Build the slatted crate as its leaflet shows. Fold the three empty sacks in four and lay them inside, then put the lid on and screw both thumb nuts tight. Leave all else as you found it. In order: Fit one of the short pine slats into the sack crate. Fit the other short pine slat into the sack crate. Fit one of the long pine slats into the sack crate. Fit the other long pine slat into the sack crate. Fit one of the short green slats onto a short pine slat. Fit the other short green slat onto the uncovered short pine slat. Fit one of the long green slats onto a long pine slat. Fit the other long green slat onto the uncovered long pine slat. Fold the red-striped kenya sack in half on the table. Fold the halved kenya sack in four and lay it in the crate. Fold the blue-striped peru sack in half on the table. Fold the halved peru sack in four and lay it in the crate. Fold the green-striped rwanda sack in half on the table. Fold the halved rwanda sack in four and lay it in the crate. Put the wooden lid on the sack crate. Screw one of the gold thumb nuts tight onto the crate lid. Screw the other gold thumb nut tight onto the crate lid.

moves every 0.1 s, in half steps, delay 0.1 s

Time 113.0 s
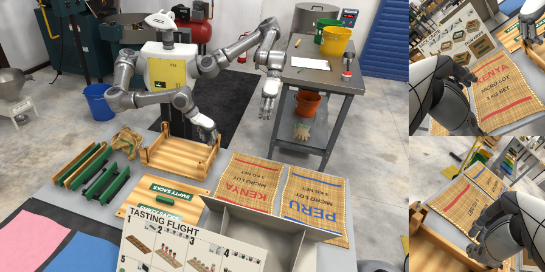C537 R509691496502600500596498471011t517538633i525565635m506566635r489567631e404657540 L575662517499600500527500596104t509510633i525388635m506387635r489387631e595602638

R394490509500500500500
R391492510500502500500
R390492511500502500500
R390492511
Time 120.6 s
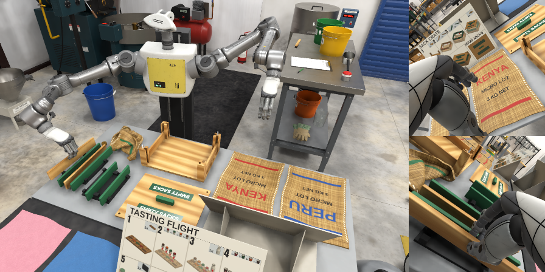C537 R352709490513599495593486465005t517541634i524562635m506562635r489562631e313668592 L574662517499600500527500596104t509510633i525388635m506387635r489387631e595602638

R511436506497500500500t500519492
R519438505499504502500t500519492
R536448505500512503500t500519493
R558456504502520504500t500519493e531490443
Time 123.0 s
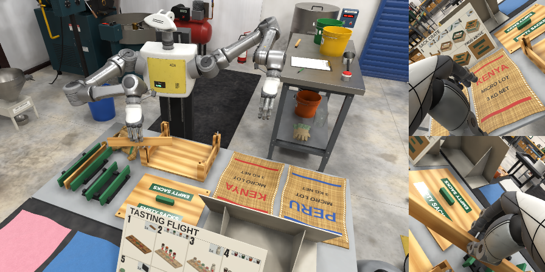C537 R437682485500600498505498400005t517541633i525562635m507562635r489562631e353655550 L574662517499600500527500596104t509510633i525388635m506387635r489387631e595602638

R587500499500530500500t498519493
R587500499500532500500t498519493
R585502498500530500500t498519493e612494476
R580504498499526502500t498519493e602498486
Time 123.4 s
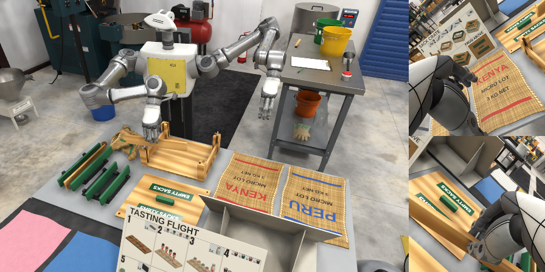C537 R453682484500600498485498401005t517541634i525562635m507562635r489562631e375654542 L574662517499600500527500596104t509510633i525388635m506387635r489387631e595602638

R565508497497518500500t498519492e586502491
R551516496498510499500t498519492e566514496
R532518497t498519492e544518499
R517522501t498519493e528520499
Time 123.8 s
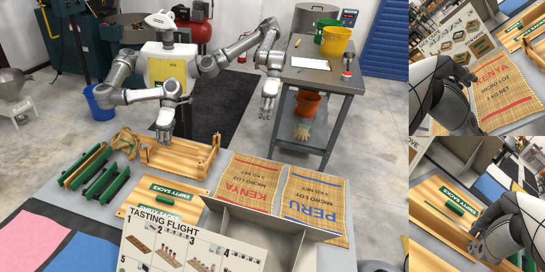C537 R467684482499600497471497404005t517541633i525562635m507562635r489562631e392653540 L575662517499600500527500596104t509510633i525388635m506387635r489387631e595602638

R508522503500500500500t498519493e517520501
R504522505t498519493e512520501
R502518507t498519493
R501510506t498519492
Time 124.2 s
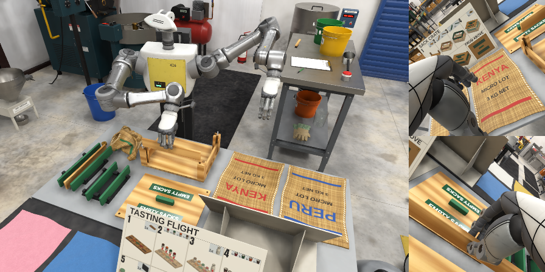C537 R469688481499600497470497405005t517541634i525562635m507562635r489562631e394655540 L574662517499600500527500596104t509510633i525388635m506387635r489387631e594602638

R501506506t498519492
Rt498519492
Rt498519493
Rt497519493
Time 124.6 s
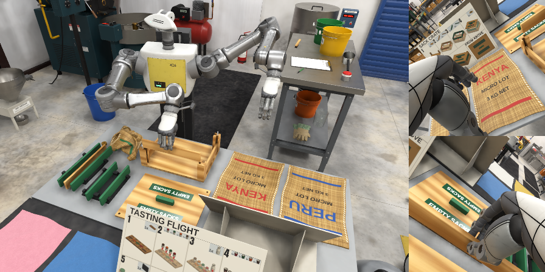C537 R469689481499600497470497405005t517541633i525562635m507562635r489562631e394656540 L574662517499600500527500596104t509510633i525388635m506387635r489387631e594602638

Rt497519493
Rt497519493
R504502505t497519492
R504504505503500500500t497519492
R502506507t497519492
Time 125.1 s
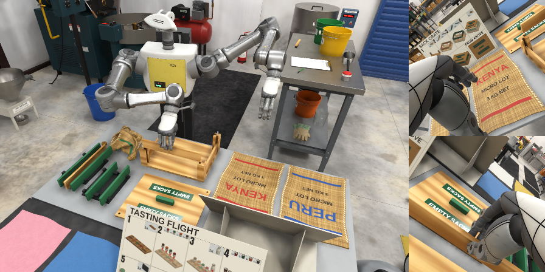C537 R469689481499600497470497405005t517541634i525562635m507562635r489562631e394656540 L574662517499600500527500596104t509510633i525388635m506387635r489387631e595602638

R502508507503502500500t497519493
R502510507t497519493
R502508507t497519493
R502508507503500500500t497519493
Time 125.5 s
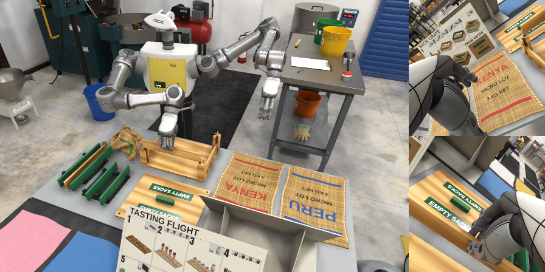C537 R469691481499600498470498405005t517541634i525562635m507562635r489562631e394657540 L574662517499600500527500596104t509510633i525388635m506387635r489387631e595602638

Rt497519492
R502504507501500498500t497519492
Rt497519492
Rt497519493
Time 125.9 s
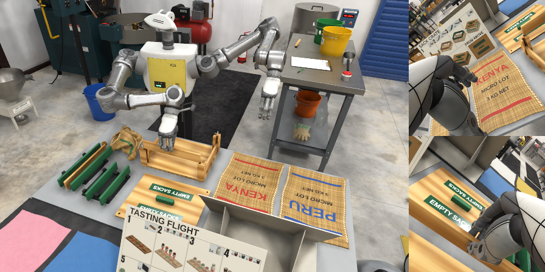C537 R469692482500600499470499405005t517541634i525562635m507562635r489562631e394658540 L574662517499600500527500596104t509510633i525388635m506387635r489387631e595602638

Rt497519493
Rt497518493
Rt497519493
Rt497519492
R504502505t497519492
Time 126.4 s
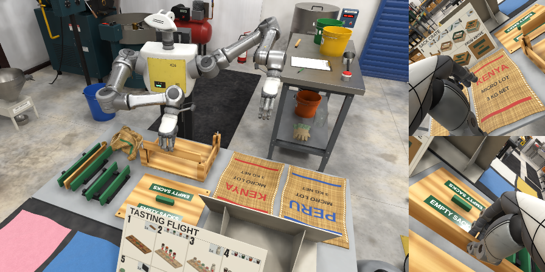C537 R469692482500600499470499405005t517541634i525562635m507562635r489562631e394658540 L574662517499600500527500596104t509510633i525388635m506387635r489387631e595602638

Rt497519492
R504502508t497518493
Rt496518493
Rt496518493
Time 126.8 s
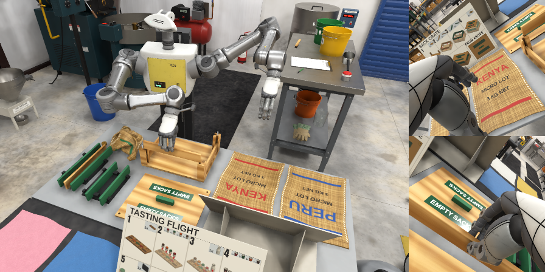C537 R469692482500600499470499405005t517541633i525562635m507562635r489562631e394658540 L574662517499600500527500596104t509510633i525388635m506387635r489387631e595602638

Rt496518493
Rt496518493
Rt496518493
R499500504t496518493
R500502503t496518493
Rt496518493
R501502506t496518493
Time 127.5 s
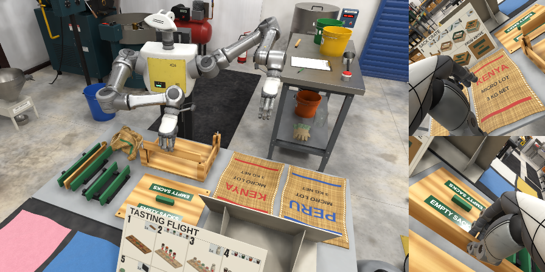C537 R469692481500600499470499405005t517541633i525562635m507562635r489562631e394658540 L574662517499600500527500596104t509510633i525388635m506387635r489387631e595602638

Rt496518493
Rt496518493
Rt496518493
Rt496518493
Rt496518493
R502502504502500501500t496518493
Rt496518493
Rt496518493
R502504507t496518493
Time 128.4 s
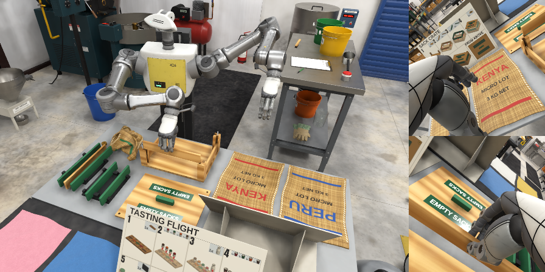C537 R469692481500600500469500405005t517541633i525562635m507562635r489562631e394658540 L574662517499600500527500596104t509510633i525388635m506387635r489387631e595602638

Rt496518493
R502506507t496518493
R501506506t496518493
R501508506t495518493
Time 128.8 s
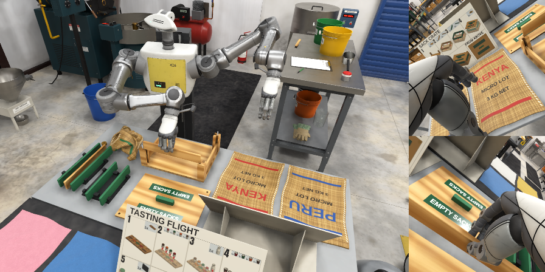C537 R469693481500600500469500405005t517541633i525562635m507562635r489562631e394658540 L574662517499600500527500596104t509510633i525388635m506387635r489387631e595602638

R501506506t495518493
R504506505t495518493
Rt495518493
Rt495518493
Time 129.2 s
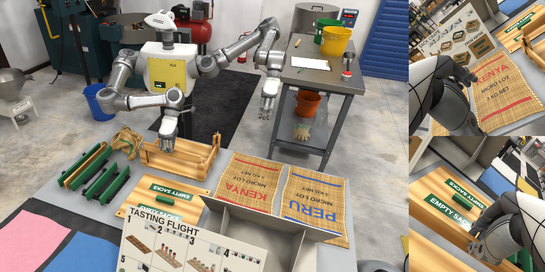C537 R469694481500600500469500405005t517541633i525562635m507562635r489562631e394659540 L574662517499600500527500596104t509510633i525388635m506387635r489387631e595602638

Rt495518493
Rt495518493
Rt495518493
R501502506t495518493
R501504506t495518493
R501508506t495518493
R502512507t495518493
R502518507t495518493
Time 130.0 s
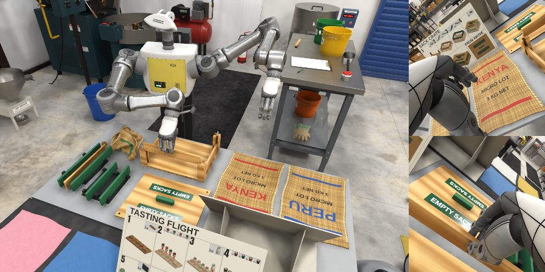C537 R469695481500600500469500405005t517541633i525562635m507562635r489562631e394660540 L574662517499600500527500596104t509510633i525388635m506387635r489387631e595602638

R501524508t495518493
R501530506t495518493
R501536506501500498500t495518493
R501538506t495518493e510524503
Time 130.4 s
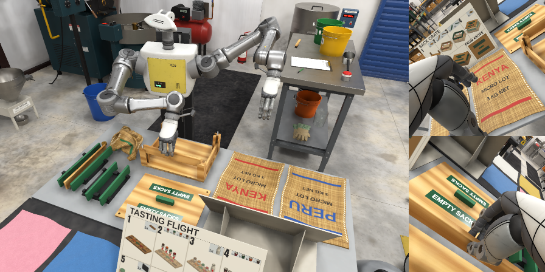C537 R469699482500600500469500405005t517541633i525562635m507562635r489562631e394663540 L574662517499600500527500596104t509510633i525388635m506387635r489387631e595602638

R501540506t495518493e510520503
R501538506t495518493i498488496
R502538507t495518493
R502538507t495518492
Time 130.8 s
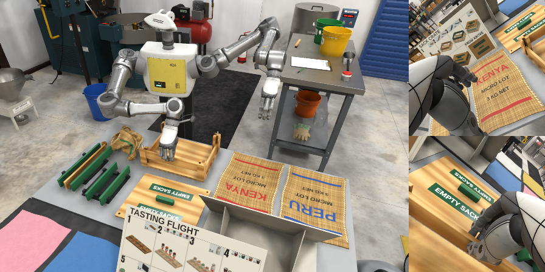C537 R469707482500600500469500405005t517541633i525562635m507562635r489562631e393666541 L574662517499600500527500596104t509510633i525388635m506387635r489387631e595602638

R501534506t495518493
R502526504t494518493
R501520506t494518493i498489495
R501514506t494518492r500498500
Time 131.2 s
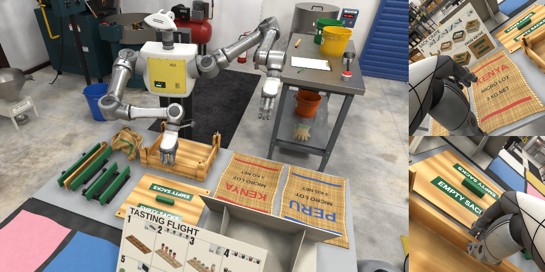C537 R469713482501600500469500405005t517541633i525562635m507562634r489561631e393671542 L574662517499600500527500596104t509510633i525388635m506387635r489387631e595602638

R501508506t494519493
R501504506t494519493
Rt494519493r500497499
R501502506t494519493
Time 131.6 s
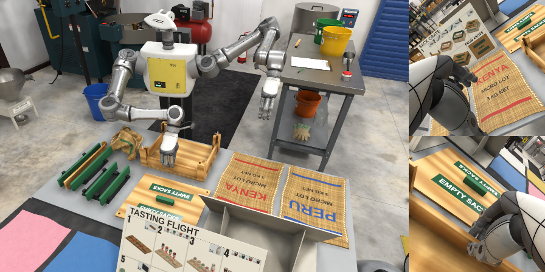C537 R469716482501600500469500405005t517541633i525562635m507562634r489561632e393672542 L574662517499600500527500596104t509510633i525388635m506387635r489387631e595602638

Rt494519493
Rt494519493
Rt497509497i499494498m500497499r500499500
Rt500500499i500499500m500499500r500500501
Rt500499500i500501500m500501500r500501500
hold
Rt500499500i500501500m500501500r500501499
Ri500501500m500502500r500502500
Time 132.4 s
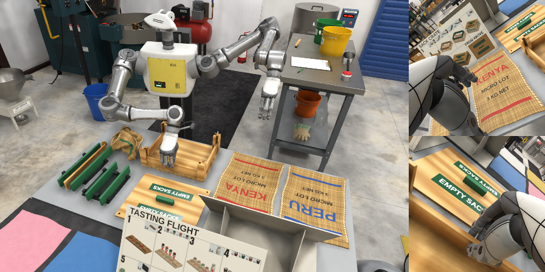C537 R469716482501600500469500405009t517538634i525564635m507563635r489563632e393672542 L574662517499600500527500596104t509510633i525388635m506387635r489387631e595602638

Rt499496500i500504500m500504500r500504500
Rt500497500
Rt499497500r500504500
Rt500498500m500501500r500504500
Ri500501500m500501500
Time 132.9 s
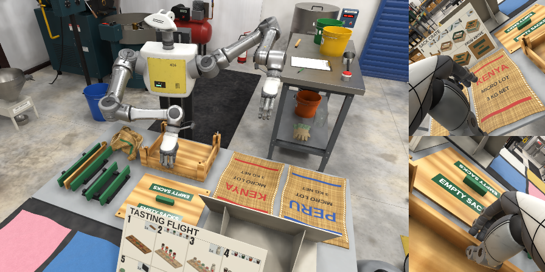C537 R469716482501600500469500405016t516535634i525567635m507567635r489567632e393672542 L574662517499600500527500596104t509510633i525388635m506387635r489387631e595602638

Rt500498500
hold
Rt500499501m500501501
hold
R502498504
R502494504
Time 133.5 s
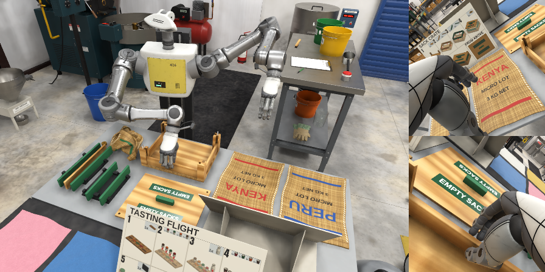C537 R469716482501600500469500405020t516533635i525568635m507569636r489570632e393672542 L574662517499600500527500596104t509510633i525388635m506387635r489387631e595602638

R501484506
R501474506
R501462506
R502448507e515472494
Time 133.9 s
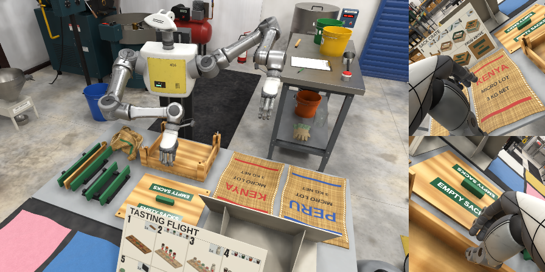C537 R469711482501600500469500405020t516533635i525568635m507569636r489570632e393670542 L574662517499600500527500596104t509510633i525388635m506387635r489387631e595602638

R502454507e515472494
R504476505
R502494504
hold
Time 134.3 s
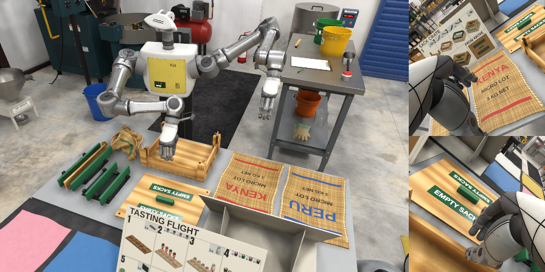C537 R469704482501600500469500405020t516533635i525568635m507569636r489570632e393665541 L574662517499600500527500596104t509510633i525388635m506387635r489387631e595603638

hold
R502468507t500503500i500498501m500497500r500497500
R498438506500498500500t501505499i500499500m500498499
R485434506500492500500t501512497i499495499m500496499
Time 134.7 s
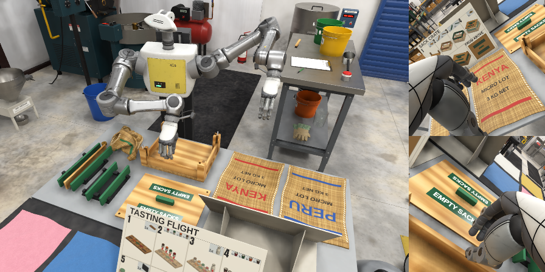C537 R469699482501600500470500405017t516534635i525568636m507567636r489568632e393663540 L574662517499600500527500596104t509510633i525388635m506387635r489387631e595603638

R469450507500486500500t500502499i500498499m500499499
R448470508500476500500t499497500m500499500
R431486507499468502500t499494502i501501501e419500510
R424494507499466502500m500500501e408504517
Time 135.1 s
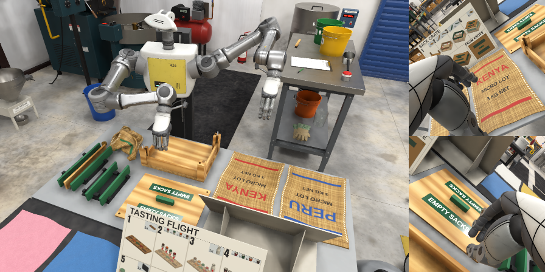C537 R461690482501600499483499402012t516537633i525565635m507565635r489567632e385658541 L575662517499600500527500596104t509510633i525388635m506387635r489387631e595603638

R424494507498464499500
R423496508500464500500
R424494507500464500500
R424494507500464500500
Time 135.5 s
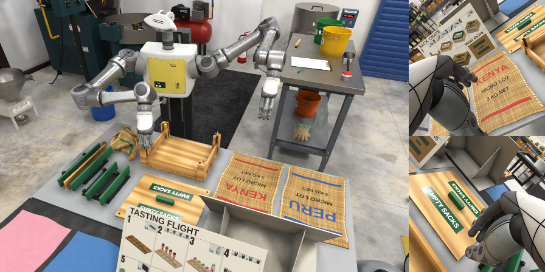C537 R444689483500600498509498400014t516535635i525566636m507565636r489567632e363658546 L574662517499600500527500596104t509510633i525388635m506387635r489387631e595603638

R425494508498466499500
R425496508498466499500
R424496507500464500500
R425494505500464500500e450498535
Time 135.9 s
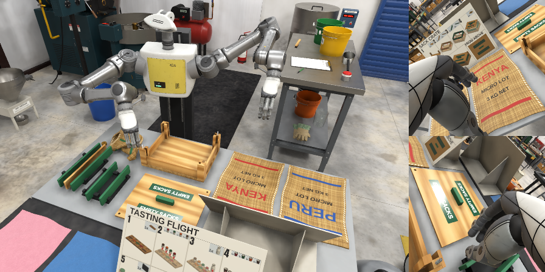C537 R430688484502600496531496405014t516535635i525566636m507565636r489567632e344658555 L574662517499600500527500596104t509510633i525388635m506387635r489387631e595603638

R427492506498464499500
R425494505498466499500
R425496505498466499500
R425502505500464500500
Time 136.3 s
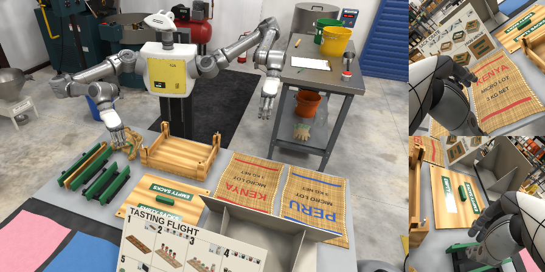C537 R411686484503600496557495418014t516535635i525566636m507565636r489567632e329656567 L574662517499600500527500596104t509510633i525388635m506387635r489387631e595603638

R426508504498464499500
R429516501500466497500
R429522501498466496500
R429524501497466498500
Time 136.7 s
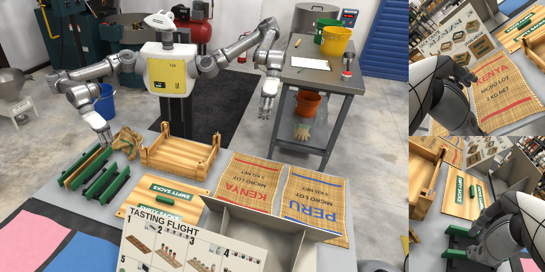C537 R396689484506600496576493436014t516535635i525566636m507565636r489567632e321655576 L574662517499600500527500596104t509510633i525388635m506387635r489387631e595603638

R429524501497464498500
R430526502498464499500
R435530503498468499500
R444540504497476500500
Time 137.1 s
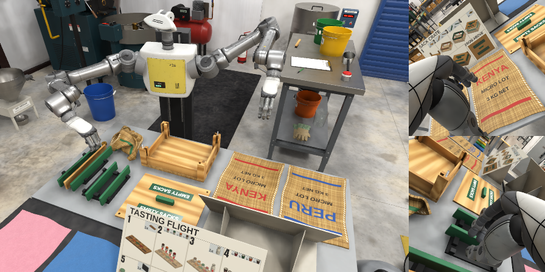C537 R380694484509600496590490457014t516535635i525566636m507565636r489567632e318658581 L574662517499600500527500596104t509510633i525388635m506387635r489387631e595603638

R452550506497484500500
R467552507497490500500e537536458
R484550508
R498540506
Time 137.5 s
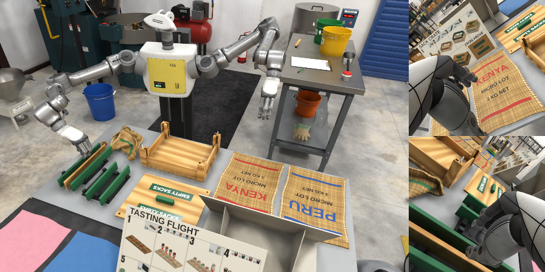C537 R370704484510599496593489466014t516535635i525566636m507565636r489567632e317662583 L574662517499600500527500596104t509510633i525388635m506387635r489387631e595603638

R508532506
R511520506
R511512506
R511504506
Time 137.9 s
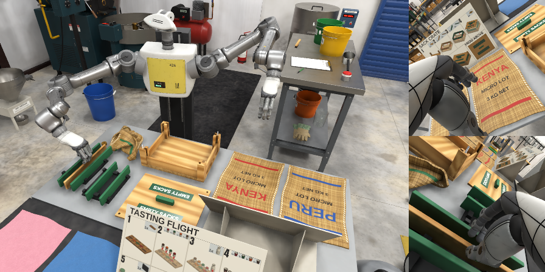C537 R369712484510599496593489466014t516535635i525566636m507565636r489567632e317666583 L574662517499600500527500596104t509510633i525388635m506387635r489387631e595603638

hold
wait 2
R512498507
R512500507
R512504507
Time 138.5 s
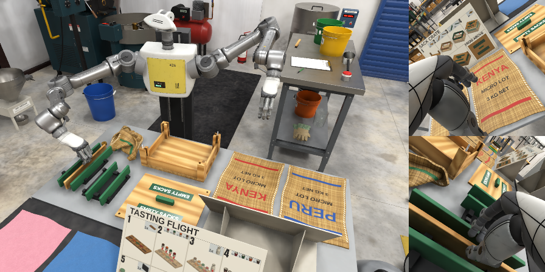C537 R369713484510599496593489465014t516535635i525566636m507565636r489567632e317666583 L574662517499600500527500596104t509510633i525388635m506387635r489387631e595603638

R511506506
R511508506
R511508506
R509506507
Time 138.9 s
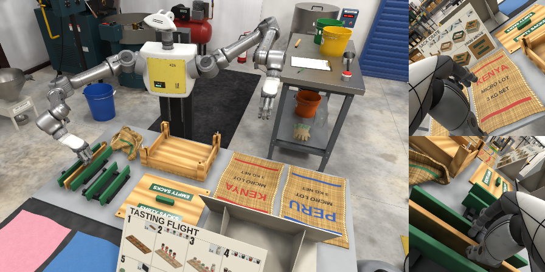C537 R369715484510599496593489466014t516535635i525566636m507565636r489567632e318667583 L574662517499600500527500596104t509510633i525388635m506387635r489387631e595603638

R509504507
R508502509
hold
hold
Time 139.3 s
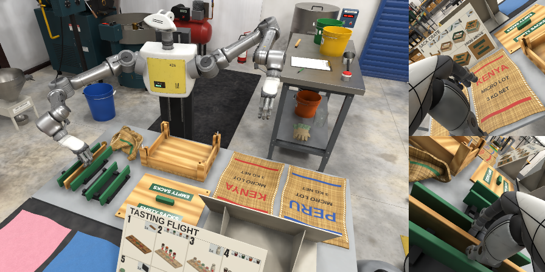C537 R368717484510599496593489465014t516535635i525566636m507565636r489567632e318668583 L574662517499600500527500596104t509510633i525388635m506387635r489387631e595603638

R511498509
hold
hold
hold
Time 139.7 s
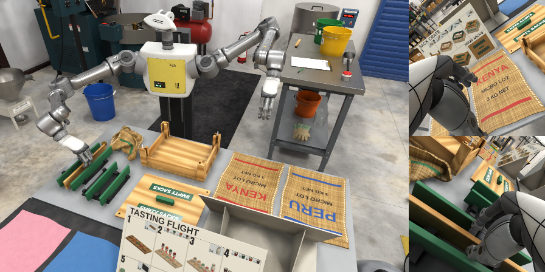C537 R368717484510599496593489465014t516535635i525566636m507565636r489567632e317668584 L574662517499600500527500596104t509510633i525388635m506387635r489387631e595603638

hold
hold
R514494505
hold
R514494505
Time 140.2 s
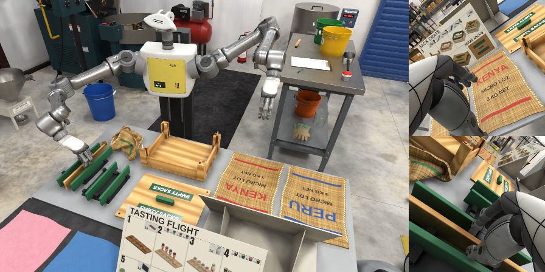C537 R368717484510599496593489465014t516535635i525566636m507565636r489567632e318668583 L574662517499600500527500596104t509510633i525388635m506387635r489387631e595603638

hold
hold
Rt501503500i500497500m500498500r500497500
Rt501506500i500494500m500494500r500494500
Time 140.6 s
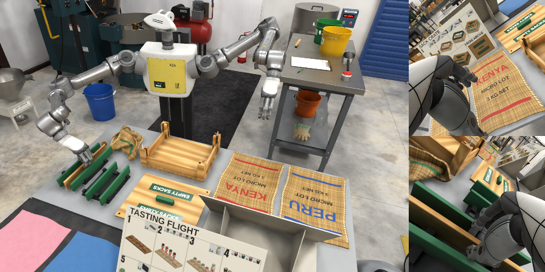C537 R368717484510599496593489465014t516535635i525566636m507565636r489567632e318668583 L574662517499600500527500596104t509510633i525388635m506387635r489387631e595603638

Rt501506500i500494500r500494500
Rt501506500i500493500m500494500r500494500
Rt501507498i499496499m500498499r500494499
Rt502516494i498493497m499497498r500497499
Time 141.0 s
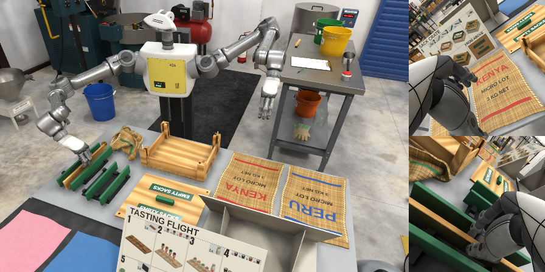C537 R368717484510599496593489465007t516538636i526560637m507561637r489561632e318668583 L574662517499600500527500596104t509510633i525388635m506387635r489387631e595603638

Rt503525489i497489494m499495496r500496498
Rt503526489i498488494
R512496507497498500500t503525490i498487495m500493497
Rt503525490
